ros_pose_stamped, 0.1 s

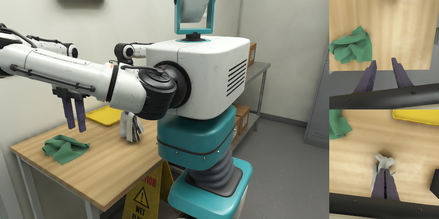R 404 -83 136, 0 0 -100, -11 -99 0, 2. L 435 164 161, 0 0 -100, -100 -8 0, 42. Base. Camera -230 632 536, 49 -78 -38, -85 -53 -1
right_pose: {position: {x: 0.4045, y: -0.0834, z: 0.1361}, orientation: {x: 0.999, y: -0.053, z: -0.001, w: 0.002}}
right_gripper: {position: 0.0022}
left_pose: {position: {x: 0.4347, y: 0.1636, z: 0.1608}, orientation: {x: -0.735, y: 0.679, z: 0.001, w: 0.002}}
left_gripper: {position: 0.0417}
base: {forward: 0.0000, left: 0.0000, turn_left: 0.000}

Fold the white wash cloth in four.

right_pose: {position: {x: 0.4261, y: -0.0836, z: 0.1265}, orientation: {x: 0.999, y: -0.044, z: 0.001, w: -0.002}}
right_gripper: {position: 0.0000}
left_pose: {position: {x: 0.4233, y: 0.1547, z: 0.1566}, orientation: {x: -0.755, y: 0.656, z: 0.001, w: 0.002}}
base: {forward: 0.0000, left: -0.0001, turn_left: 0.000}
